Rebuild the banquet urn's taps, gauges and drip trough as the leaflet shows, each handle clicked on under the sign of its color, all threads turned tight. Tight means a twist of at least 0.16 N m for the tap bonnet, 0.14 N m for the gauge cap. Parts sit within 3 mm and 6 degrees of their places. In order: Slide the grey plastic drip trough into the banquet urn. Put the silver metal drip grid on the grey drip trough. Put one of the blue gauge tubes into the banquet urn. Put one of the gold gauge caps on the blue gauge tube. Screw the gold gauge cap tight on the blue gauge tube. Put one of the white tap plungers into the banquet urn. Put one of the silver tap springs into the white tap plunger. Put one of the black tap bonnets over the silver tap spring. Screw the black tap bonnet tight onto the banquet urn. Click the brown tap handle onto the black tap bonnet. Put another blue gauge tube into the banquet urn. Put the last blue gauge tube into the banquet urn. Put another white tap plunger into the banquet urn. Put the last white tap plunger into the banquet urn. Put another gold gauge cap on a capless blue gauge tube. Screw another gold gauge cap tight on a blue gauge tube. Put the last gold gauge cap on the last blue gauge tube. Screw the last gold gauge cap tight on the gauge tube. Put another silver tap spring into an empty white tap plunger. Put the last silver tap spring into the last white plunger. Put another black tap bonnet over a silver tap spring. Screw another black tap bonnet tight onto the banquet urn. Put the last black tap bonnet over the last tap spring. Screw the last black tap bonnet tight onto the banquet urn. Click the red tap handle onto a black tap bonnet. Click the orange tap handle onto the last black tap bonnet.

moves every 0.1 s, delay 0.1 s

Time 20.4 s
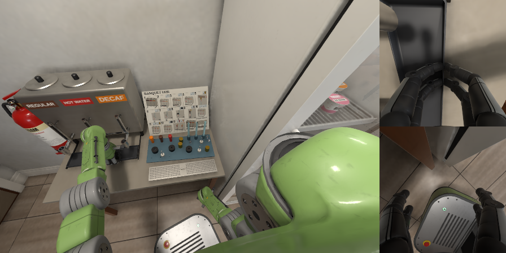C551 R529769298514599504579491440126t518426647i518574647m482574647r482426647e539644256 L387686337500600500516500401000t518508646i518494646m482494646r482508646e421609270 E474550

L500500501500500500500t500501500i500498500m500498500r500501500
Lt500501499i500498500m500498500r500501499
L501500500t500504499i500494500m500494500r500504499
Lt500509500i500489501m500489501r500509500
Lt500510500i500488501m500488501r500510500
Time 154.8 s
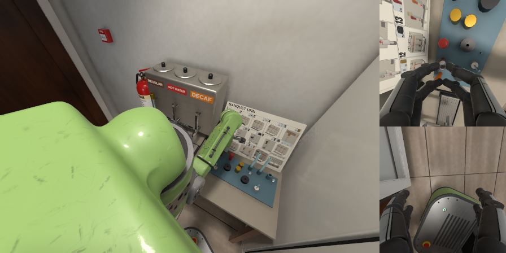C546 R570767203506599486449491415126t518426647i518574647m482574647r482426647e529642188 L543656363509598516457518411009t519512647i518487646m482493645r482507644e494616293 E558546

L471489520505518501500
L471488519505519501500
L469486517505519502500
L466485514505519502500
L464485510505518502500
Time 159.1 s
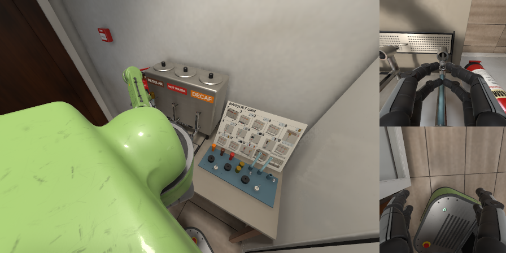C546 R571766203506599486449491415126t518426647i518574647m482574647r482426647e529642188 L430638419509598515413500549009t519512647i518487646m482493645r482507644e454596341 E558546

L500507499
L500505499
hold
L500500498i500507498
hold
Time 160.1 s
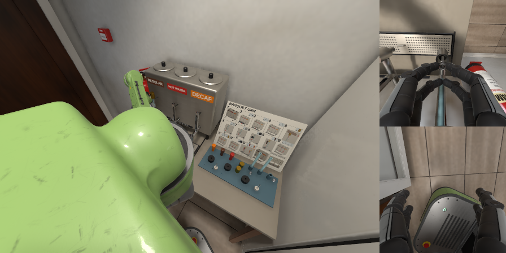C546 R571766203506599486449491415126t518426647i518574647m482574647r482426647e529642188 L430643419509598515413500549009t519512647i518487647m482493645r482507644e454599340 E558546

L499509499
L500504498
hold
hold
L500499499
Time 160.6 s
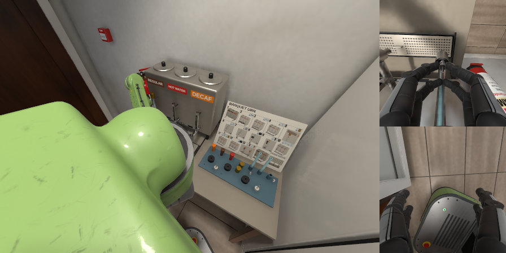C546 R571766203506599486449491415126t518426647i518574647m482574647r482426647e529642188 L430646419509598515413500549009t519512647i518487647m482493645r482507644e454600340 E558546

Lt500496499i500505499
Lt500499500i500502500m500501500r500499500
Lt500501500i500499500m500499500r500501500
Lt500501500m500498500r500502500
Lt500502500i500498500m500497500r500502500
Lt500502499i500497500m500497500r500503500
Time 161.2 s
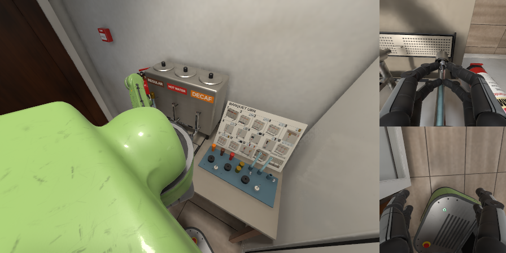C546 R571766203506599486449491415126t518426647i518574647m482574647r482426647e529642188 L430646419509598515413500549011t519514647i518486647m482492645r482508644e454600340 E558546

Lt500504499i500494500m500494500r500505500
Li500493500m500493501r500506501
Li500493500r500506501
Li500495500m500496501r500505501
L500497499i500501500m500497501r500503501
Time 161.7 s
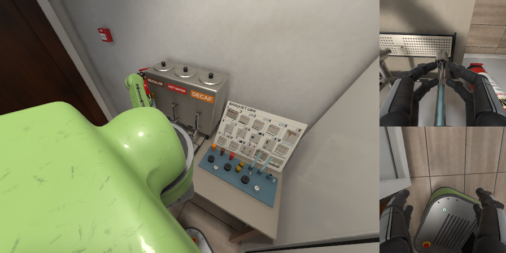C546 R571766203506599486449491415126t518426647i518574647m482574647r482426647e529642188 L430646419509598515413500549022t519518646i518480646m482484646r482515645e454600340 E558546

L500489499r500502501
L502480498t500504500i500499500m500495501r500505501
L509474493t500510500i500492500m500490500r500510500
Re500499500 L518474487501501500500t500510500i500491500m500489500r500511500e509504493
L531480479503500500500r500508500
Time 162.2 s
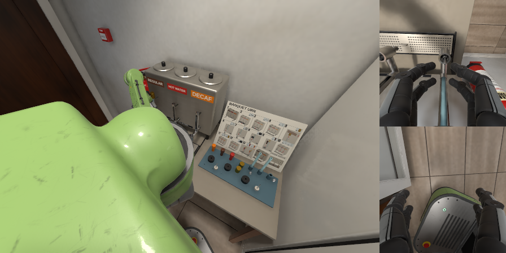C546 R571766203506599486449491415126t518426647i518574647m482574647r482426647e530642188 L432638418509598516413500549032t519524646i518476646m482477646r482523646e455598340 E558546

L542489472504498500500
L548496469505497500500
L550500469507497499500i500499500
L550504470508496498500
L550506470509496498500
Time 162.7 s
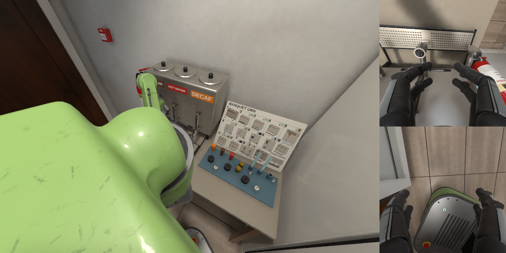C546 R570766203506599486449491415126t518426647i518574647m482574647r482426647e529642188 L454634405507596528411493545041t519529646i518471646m482471646r482529646e467610325 E558546

L550507470509496497500
L550507470508497496500
L549507469506497496500
L548507468505498496500
L549506469504498496500
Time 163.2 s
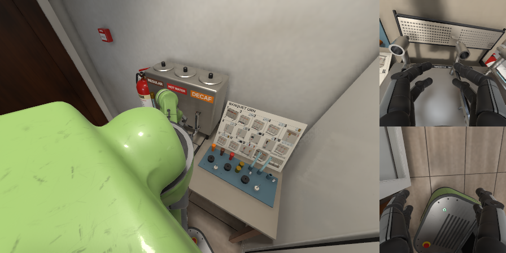C546 R570766203506599486449491415126t518426647i518574647m482574647r482426647e529642188 L480637390508590542408491537041t519529646i518471646m482471646r482529646e479624303 E558546

L550505471502498496500
L552504474500497496500
L553505478499498496500
L553509481498498497500
L552513483497498498500
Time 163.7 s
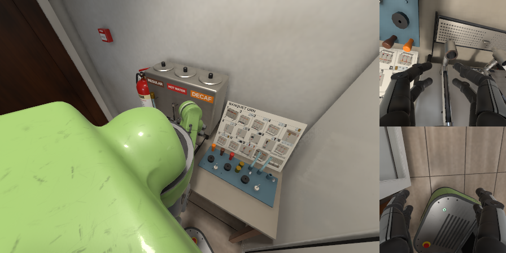C546 R570767203506599486449491415126t518426647i518574647m482574647r482426647e529642188 L507640377511588545406495533041t519529646i518471646m482471646r482529646e485629288 E558546

L551518483495497498500
L550521481493497498500
L547522478492497499500
L545522474492497500500
L541522470491496500500
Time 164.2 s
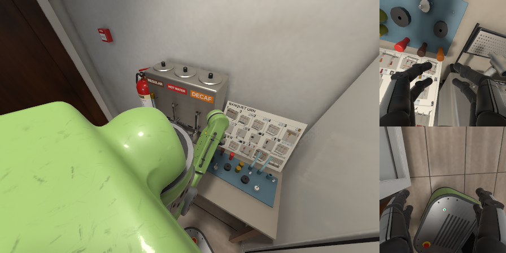C546 R570766203506599486449491415126t518426647i518574647m482574647r482426647e529642188 L533650367510593537404499527041t519529646i518471646m482471646r482529646e489628287 E558546

L539522466491496500500
L537520463491495501500
L535518460491494501500
L534517458492493501500
L533515457493492501500
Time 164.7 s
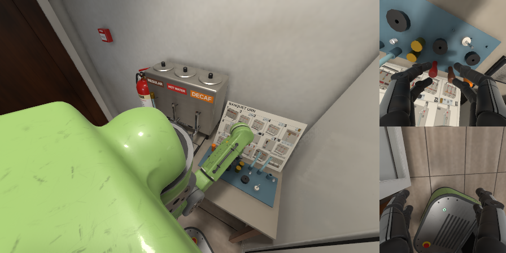C546 R570767203506599486449491415126t518426647i518574647m482574647r482426647e529642188 L553661349504597523401500517041t519529646i518471646m482471646r482529646e494626287 E558546

L531514458495491500500
L529513461496491500500
L525511467497492500500
L522508473498494500500
L516506481499496499500
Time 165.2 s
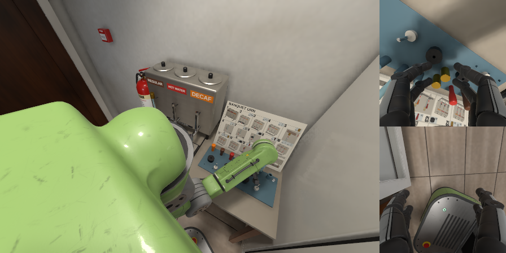C546 R570767203506599486449491415126t518426647i518574647m482574647r482426647e529642188 L568668329500599517400499502041t519529646i518471646m482471646r482529646e500623285 E558546

L510504488
L504502494500499499500
hold
hold
hold
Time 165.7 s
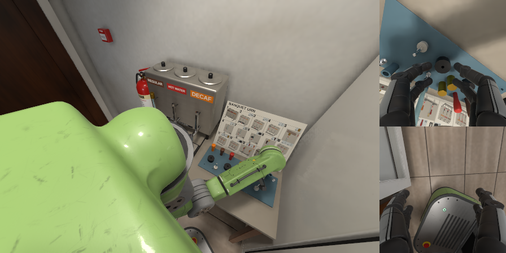C546 R570767203506599486449491415126t518426647i518574647m482574647r482426647e529642188 L572670325500599517400500499041t519529646i518471646m482471646r482529646e503623284 E558546

hold
L499499500
L498499501
hold
L499500500
hold
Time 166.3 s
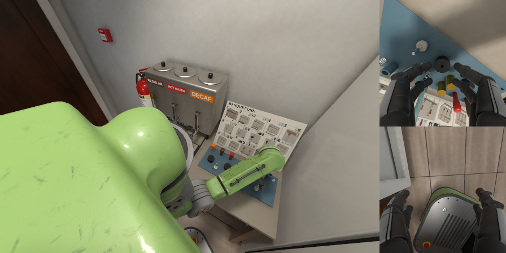C546 R570767203506599486449491415126t518426647i518574647m482574647r482426647e529642188 L572670325500599516400500499041t519529646i518471646m482471646r482529646e502623284 E558546

hold
L500506500t500499500i500501500m500502500r500499500
L500512500499500500500t500497499i500505499m500505499r500495499
L500516500t500499500i500501500m500501500r500499500
L500517499t500497499i500505499m500505499r500495499
L499514499t500501501i500499501m500499501r500501501
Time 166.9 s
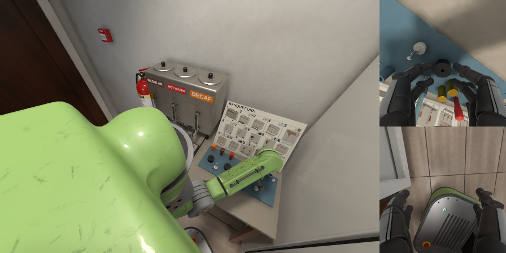C546 R570767203506599486449491415126t518426647i518574647m482574647r482426647e529642188 L572676325500599515400500499037t519527646i518474646m482474646r482526646e503625285 E558546

L499509500
L499504500
Li500499500
Lr500501500
Lt500497500i500503500m500503500r500497500
Lt500491500i500505500m500506500r500495500
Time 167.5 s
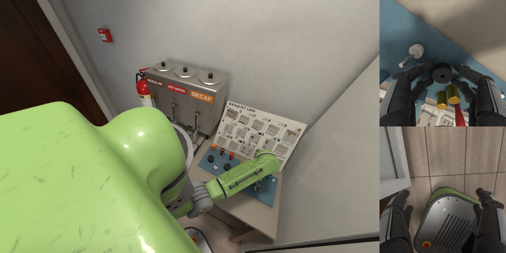C546 R570767203506599486449491415126t518426647i518574647m482574647r482426647e529642188 L572679325500599515400500499039t519528647i518473647m482473647r482527647e502626284 E558546

Lt500495500i500505500r500495500
Lt500495500i500505500m500506500r500495500
Lt500496500i500505500m500505500r500495500
Li500505500r500495500
Lt500496499i500506498m500506498r500494498
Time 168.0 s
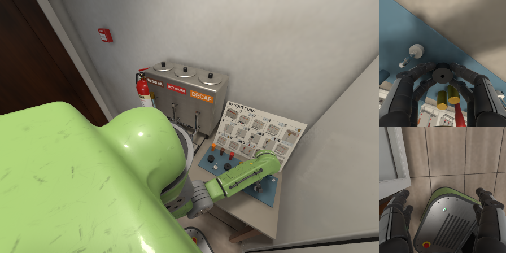C546 R570767203506599486449491415126t518426647i518574647m482574647r482426647e529642188 L572679325500599515400500499025t519520647i518479647m482480647r482520647e502626284 E558546

Lt500492496i500513495m500513495r500488495
L499498499t500489495i500516493m500516493r500485493
L499493499t500490496i500513495m500514494r500488495
L500487500t499492497i500512496m500512496r500490497
L500482500i500511496m500511496
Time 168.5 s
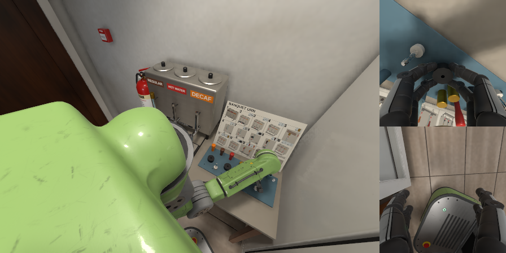C546 R570767203506599486449491415126t518426647i518574647m482574647r482426647e529642188 L572677325500599516400500499021t519518646i518481646m482483646r482518645e502626284 E558546

L500480500
L499482499
L499487499
L499492500
hold
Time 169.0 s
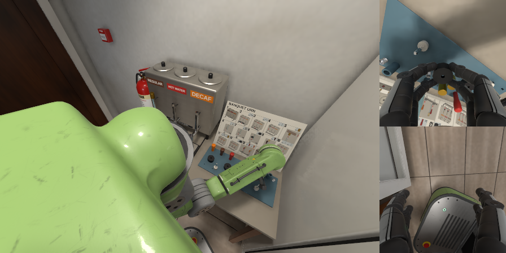C546 R570767203506599486449491415126t518426647i518574647m482574647r482426647e529642188 L572669325500599516400500499021t519518646i518481646m482483646r482518646e503622285 E558546

hold
hold
L494496505501500500500
L487492512502501499500
L481489520503501499500
L476488527504502499500
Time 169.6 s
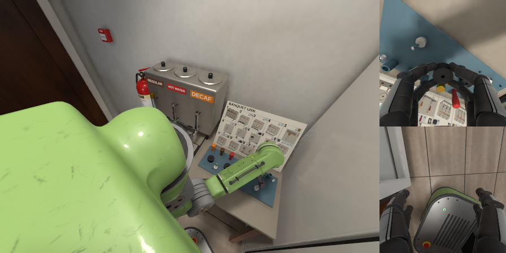C546 R570767203506599486449491415126t518426647i518574647m482574647r482426647e529642188 L570667328501599517400501499021t519518646i518481646m482483646r482518646e501622285 E558546

L472487534506503499500
L469487538507504499500t500491497i500512496m500512496r500488496
L467486539507504500500t500489496i500514495m500514495r500486495
L466486539507504500500t500488495i500516494m500516494r500485494
Re500499500 L464485538508504500500i500517494m500517493r500484494e490509501
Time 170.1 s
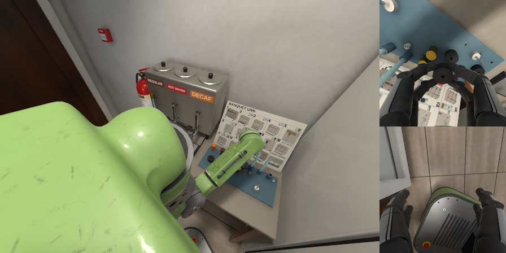C546 R570767203506599486449491415126t518426647i518574647m482574647r482426647e529642188 L554660347504596527400502506020t519518646i518482646m482483646r482518646e494624285 E558546

L463484536508504500500t499488495
L462482534508504500500
L461481532507504500500
L459480529507504501500
L457480526506504501500
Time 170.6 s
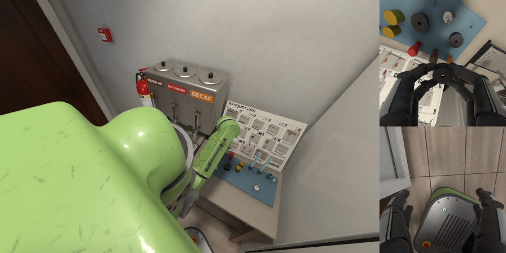C546 R570766203506599486449491415126t518426647i518574647m482574647r482426647e529641188 L536652364507593537401502513020t519518646i518482646m482483646r482517646e490626285 E558546

L455480522505504501500
L454480519504504502500
L452481516503504502500
L450484515502504502500
L449489516501503502500
